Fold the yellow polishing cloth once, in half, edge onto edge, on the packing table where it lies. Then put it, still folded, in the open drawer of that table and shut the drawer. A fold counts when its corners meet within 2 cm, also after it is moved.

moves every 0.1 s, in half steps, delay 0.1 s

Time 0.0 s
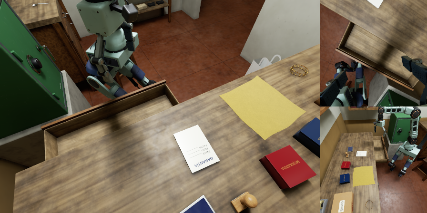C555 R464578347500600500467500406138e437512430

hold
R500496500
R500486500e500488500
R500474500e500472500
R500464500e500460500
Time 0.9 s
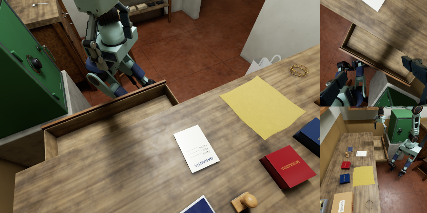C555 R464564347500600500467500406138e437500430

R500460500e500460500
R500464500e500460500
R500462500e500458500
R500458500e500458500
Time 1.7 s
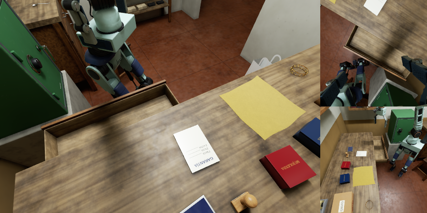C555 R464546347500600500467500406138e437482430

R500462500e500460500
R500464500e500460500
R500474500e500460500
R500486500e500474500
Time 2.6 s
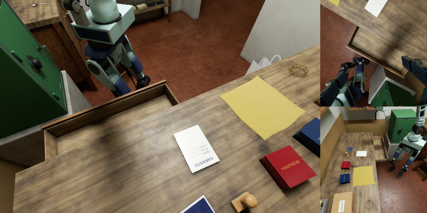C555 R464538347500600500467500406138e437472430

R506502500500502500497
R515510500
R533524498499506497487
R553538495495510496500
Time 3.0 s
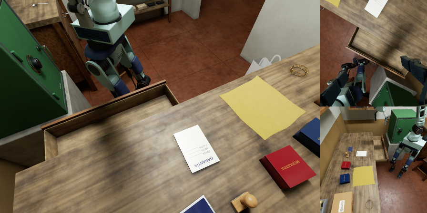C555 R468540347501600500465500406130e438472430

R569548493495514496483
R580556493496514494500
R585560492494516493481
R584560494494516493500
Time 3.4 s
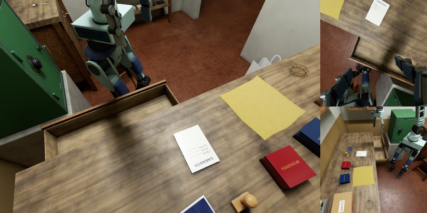C555 R484552346504600496454499411108e443475427

R584558494494516493481
R585560492494516493500
R585560492494516493481
R584558494494516493500
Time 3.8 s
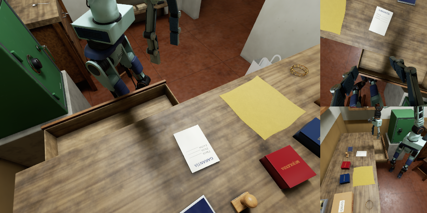C555 R503566344508599492444497417083e451479423

R584558494494516493482
R585560492494516493500
R585560492494516493482
R585558492494516493500
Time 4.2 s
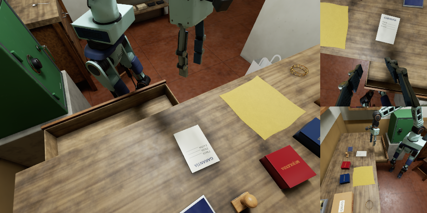C555 R521579343510599487434497425059e462485418

R585558492495516491481
R584560494495516491500
R584560494494516493481
R585558492494516493500
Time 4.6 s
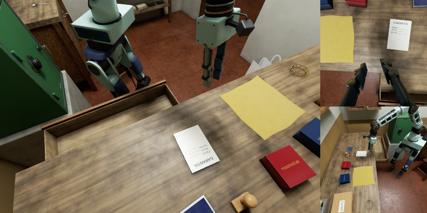C555 R540592342513598482425498434035e475496415

R585558492494516493482
R583558492494516493500
R578554494492516493478
R560544494492516493500
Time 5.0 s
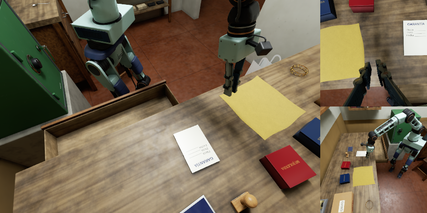C555 R558605340514596477417499445011e487510414

R553540495494514493500
R553548495498508495500
R553562497499504497500
R546570497
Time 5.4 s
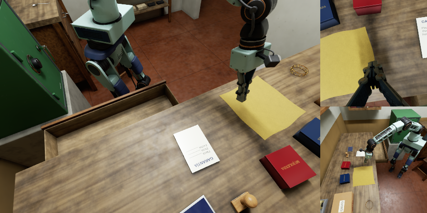C555 R570616340515595474413500451000e495524413

R536562497
R521544495
R510522497
hold
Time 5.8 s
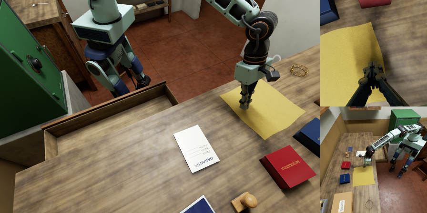C555 R575626339515595473413500451000e498536411

hold
R500500500
hold
R500504500
R500508500
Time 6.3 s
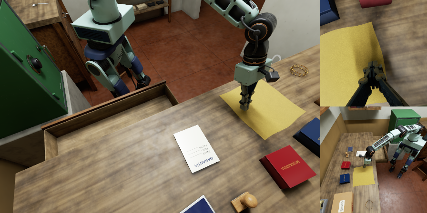C555 R575626339515595473413500451000e498536411

R500510500
R500510500
R500510500
R500510500500498500500
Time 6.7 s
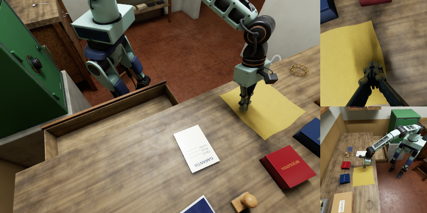C555 R575628339515595473413500451000e499538411

R500512500
R500512500
R500500500
hold
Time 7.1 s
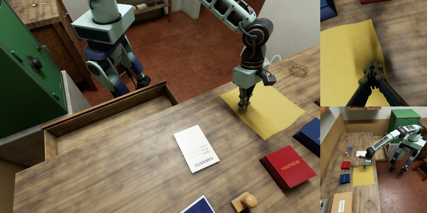C555 R575630339515595473413500450000e499538410

hold
hold
hold
hold
R493502497
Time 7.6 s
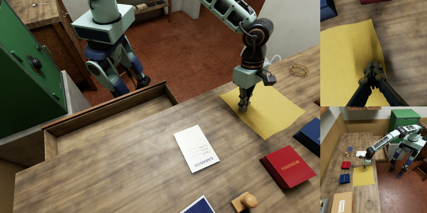C555 R575630339515595473413500450000e499538410

R483504493500502500500
R470504488
R461504485
R455504482
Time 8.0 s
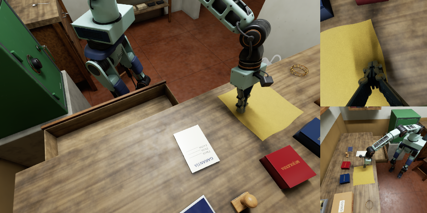C555 R571630337515595473413500451000e497533410

R456504481
R454504480
R453504482
R453504482
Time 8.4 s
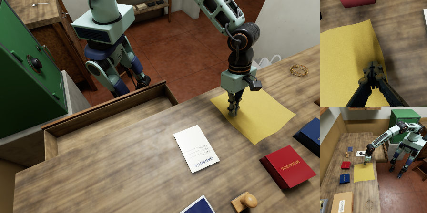C555 R561630333516595473413500451000e493526408

R455504482
R453504482
R454502480
R456502481
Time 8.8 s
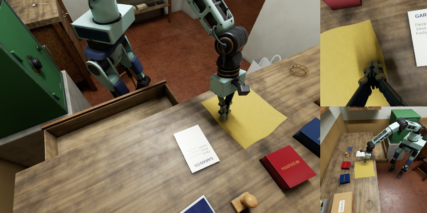C555 R552630329515595473413500451000e488521405

R459496484
R475468492
R495438502499500502510
R512430524507500505500
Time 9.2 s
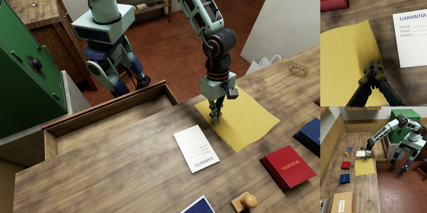C555 R545625327516595473413500451000e484515406

R522442543514500508523
R530452561519500512500
R535454574521500512520
R537456575521500512500
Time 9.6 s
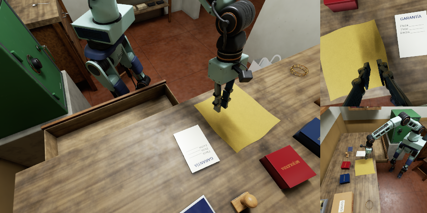C555 R550613338509598483413500451026e486514409

R532464566520502510510
R522476547514500508500
R514484529509500506500
R507492516506500502500
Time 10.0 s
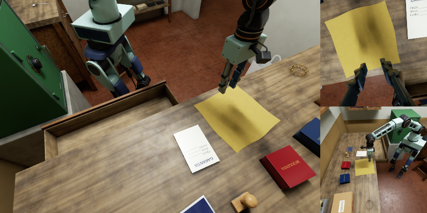C555 R556605350502600495413499451040e490517410

R502500505
hold
hold
R512504498496500499503
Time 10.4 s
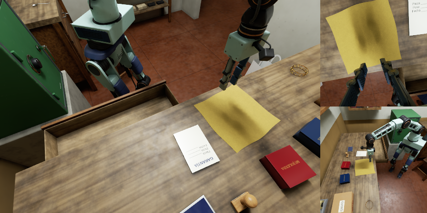C555 R556605351502600497413500451040e490518410

R524510499493500497506
R548522499488498493500
R566532496481498488507
R581538495475498486500
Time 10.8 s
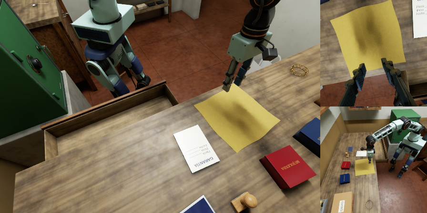C555 R564608351506599490413500450048e494521413

R588538496473496487506
R579536497474496485500
R564532495474498485500
R551536496481498488500
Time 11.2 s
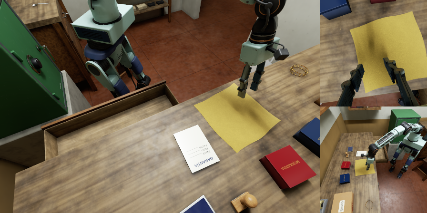C555 R581616350515595472414499449058e501528419

R543546500
R527544498496500499500
R510532497
R502514501
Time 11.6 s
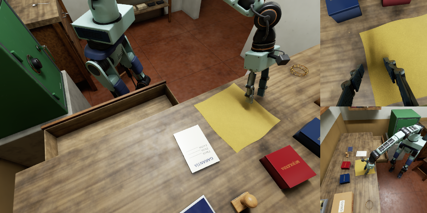C555 R588626350518592466414498449058e504538420

hold
hold
hold
hold
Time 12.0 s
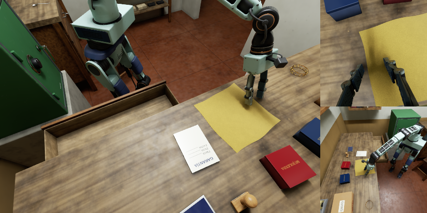C555 R588626350519592466414498449058e504538420

R496502499
R493506497
R491508494
R493508495
R496508499
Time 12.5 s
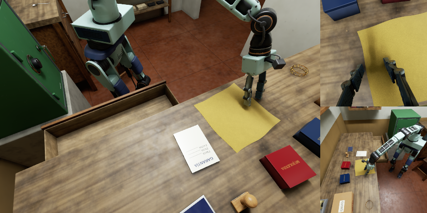C555 R587628349519592466414498449058e504538419

R498510499
R500512500
R500512500
R499514502502500501500
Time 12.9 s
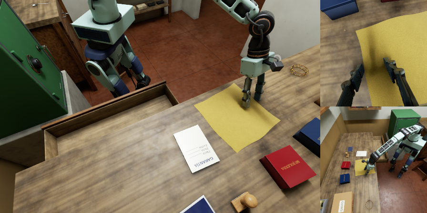C555 R587629349519592465414499449058e504538419

R500500500
hold
hold
R498500499498500499500
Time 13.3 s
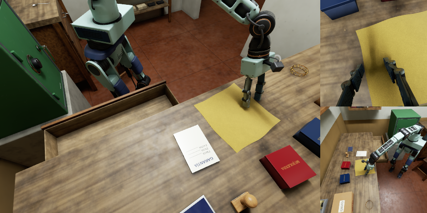C555 R587629349519592466414499449058e504539419

R500500500
hold
R500502500
R500506500502500501500
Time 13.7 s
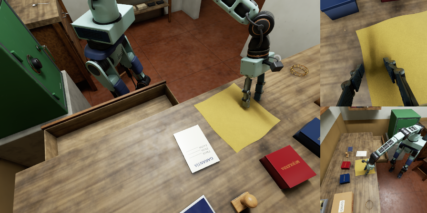C555 R587629349519592466414499449058e504538419

R496508499502500501490
R493506497
R489506496499500502490
R488506493499500502490
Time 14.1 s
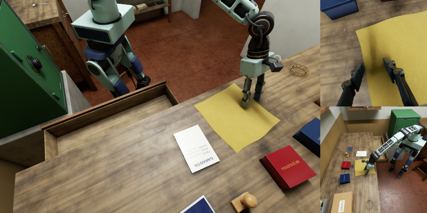C555 R586629349519592466414499449048e503537419

R488506493499500502490
R486508492499500502490
R488508493499500504490
R488508491500500504490
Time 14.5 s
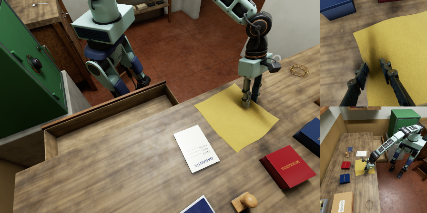C555 R584629348519592466414499448036e503536419

R487508490500500504490
R485510490499500504490
R487508490498500506477
R487508490498502506500
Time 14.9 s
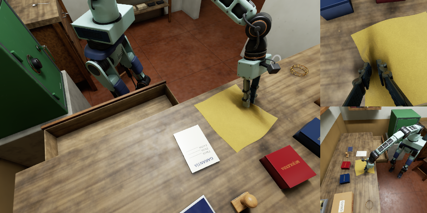C555 R583629346518592465415497448017e502536418

R488506491
hold
R497502497499500502500
hold
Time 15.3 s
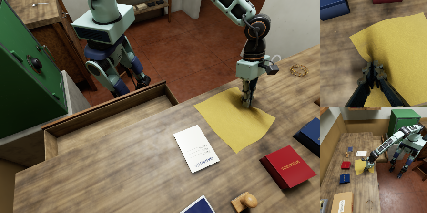C555 R581630345516592464414495448002e502536418

R500502500
hold
hold
R495492496503500499500
R487480490505500498500
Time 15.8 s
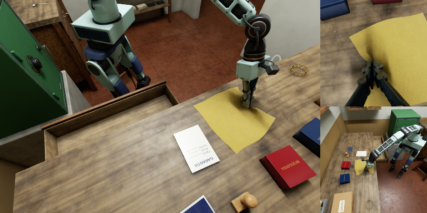C555 R581630345516592464415494448002e502535418

R476466484509500495500
R468460479512500492500
R461470474518500486500
R459482473526500478500
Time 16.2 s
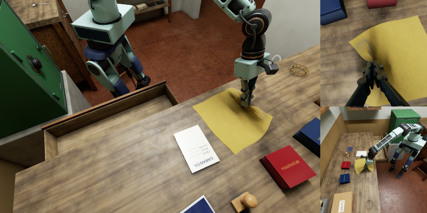C555 R575623341520593471414502448002e495526412

R459490473527500474500
R458494475525498473500
R461500478524498473500
R463504479522498472500
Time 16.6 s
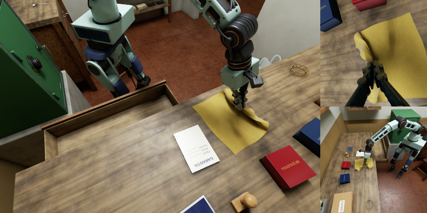C555 R566621336538592489418528451002e479520397

R465506480521498469500
R467510481521500469500
R469512481521500469500
R472514485518500471500
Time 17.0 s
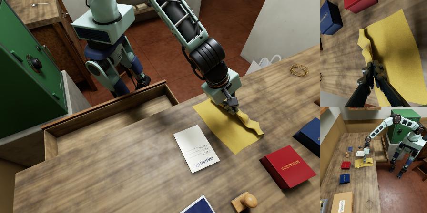C555 R559622331557582502427552457002e462524383

R474514483515500474500
R474516483513500477500
R472520483512500481500
R472522485508500484500
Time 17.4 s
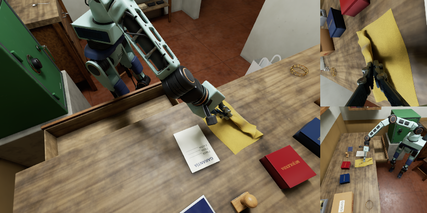C555 R553625327571569511438569463002e450534375

R475520486507500488500
R480516490506500490500
R490510494
hold
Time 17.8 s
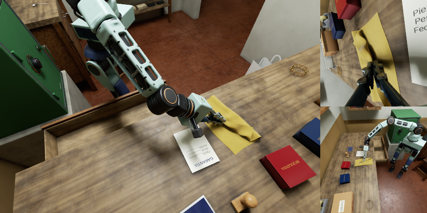C555 R548629325578562514445577467002e444541372

hold
hold
hold
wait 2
R496496500500500500514
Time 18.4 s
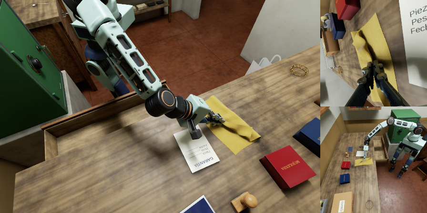C555 R548629324577562514445577467002e444541372

R490488498500500500526
R478480496
R472474493500500500522
R488470493494498504500
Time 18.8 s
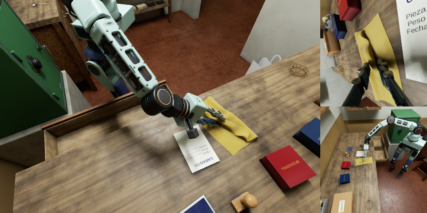C555 R544625324577562513445576467034e441537372

R510472495486496509496
R530478501479494515500
R539486500475492520495
R548488497472492521500
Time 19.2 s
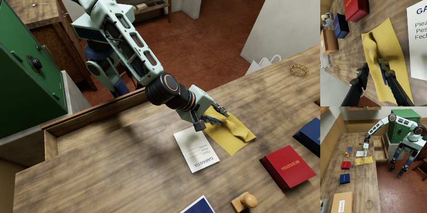C555 R548620323570571507439565454027e448529376

R556488500473492519497
R556488500471492519500
R552490499471494519496
R548490499471494519500
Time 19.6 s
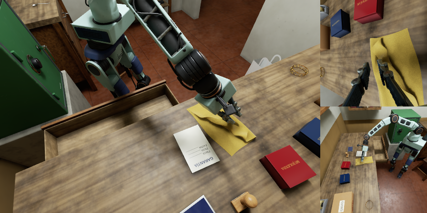C555 R560618323559581495434544439019e464524384

R541496499472492521494
R544502498472492521500
R553508497471494519494
R553516497471494519500
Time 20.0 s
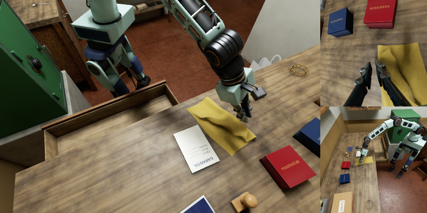C555 R570618323547586480433520428007e479526394

R546520497474492518500
R536516497480494513500
R520510497486496509500
R510502497491498505500
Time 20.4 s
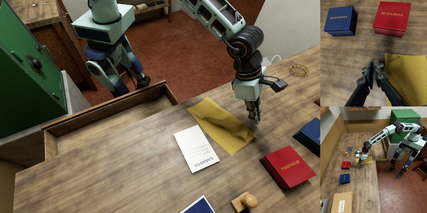C555 R578622322539587469436501423006e489533400

hold
R500502500500502500504
R499502502500502500504
hold
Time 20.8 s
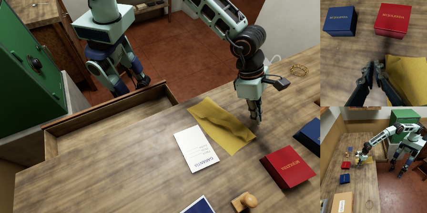C555 R578622322538587468435500424009e490534401

hold
hold
hold
R491500501500492500500
R480498503500484500491
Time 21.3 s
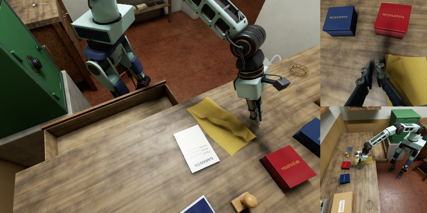C555 R578622322538587468437499422009e489533400

R464498505502476501500
R453498510502468501500
R446498511502464501500
R449498510502464501500
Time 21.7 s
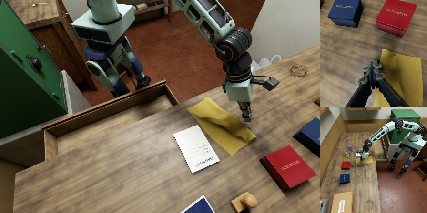C555 R568621324544587478456499410000e478524394

R458506509502468501500
R467514508502474501500
R481524505502486501500
R493526502
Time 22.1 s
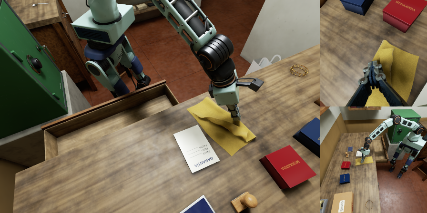C555 R561624326547587487473500404000e470524388

R500518500
R500506500
hold
hold
R500504500
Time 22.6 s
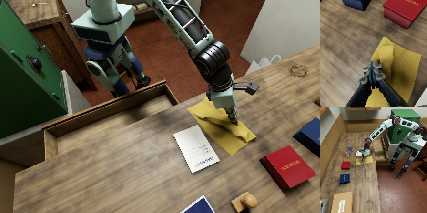C555 R561626326547587487473500404000e470525387

R500508500
R500510500
R500510500
R500510500
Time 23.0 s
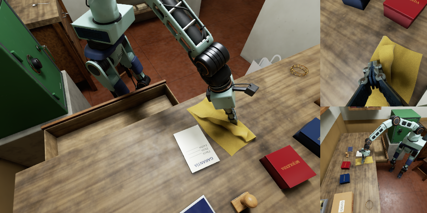C555 R561628326547587487473500404000e470526387

R500512500
R500512500499500502500
R500500500500500500500
hold
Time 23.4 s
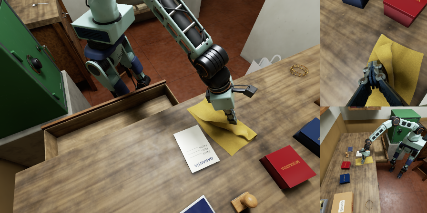C555 R561629326547587487473500404000e470527387

hold
R500500500
hold
hold
